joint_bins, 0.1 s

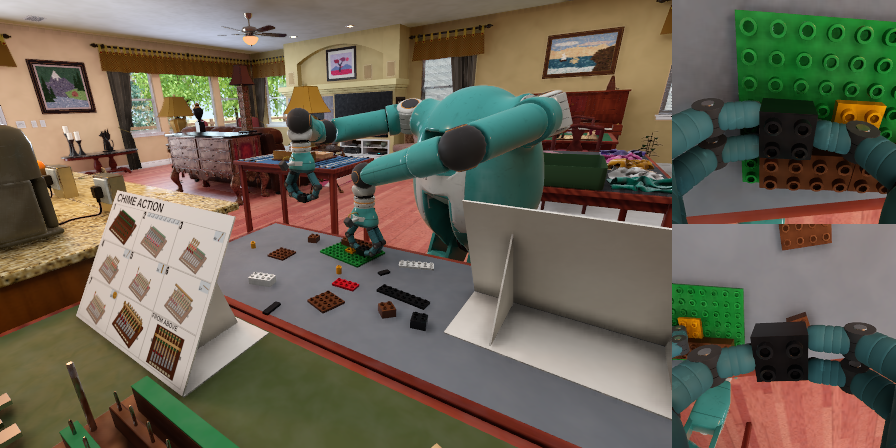R joints 75 51 -50 92 81 -102 122, 501 -198 163, 0 0 -100, 34 -94 0, 26, tips 0 -24 129, 12 20 130, -12 20 130. L joints 89 25 -90 93 -99 72 11, 396 -30 16, 1 -1 -100, 24 -97 1, 26, tips 0 23 129, 12 -20 130, -12 -20 130. Torso joints 481. Base. Camera 938 722 436, -48 -81 -33, -85 52 -4

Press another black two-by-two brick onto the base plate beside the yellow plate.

128 128 128 128 128 128 128 23 128 128 128 128 128 128 128 128 128 128 128 128 128 128 128 128 23 128 128 128 128 128 128 128 128 128 128 128 128 128
